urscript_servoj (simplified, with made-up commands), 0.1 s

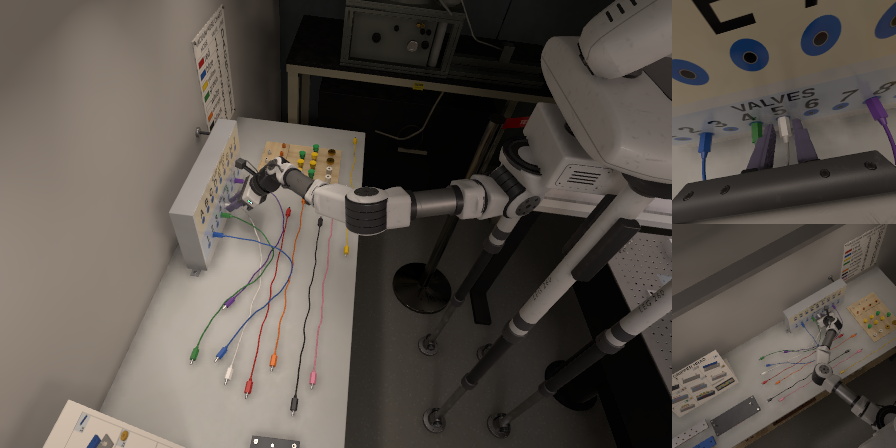R joints -24 90 112 78 133 50 -80, 972 -123 871, 71 2 -71, 1 -100 -1, 25. Torso joints 690. Base. Camera 646 717 1760, 0 -67 -74, -99 -9 9
servoj([-0.4230, 1.5767, 1.9605, 1.3587, 2.3287, 0.8642, -1.3906])
rq_move(198)
set_torso([0.690])
set_base([0.000, 0.000, 0.0000])

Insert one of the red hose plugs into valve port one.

servoj([-0.4361, 1.5855, 1.9584, 1.3850, 2.3307, 0.8675, -1.3920])
rq_move(187)
set_base([0.000, 0.000, -0.0001])
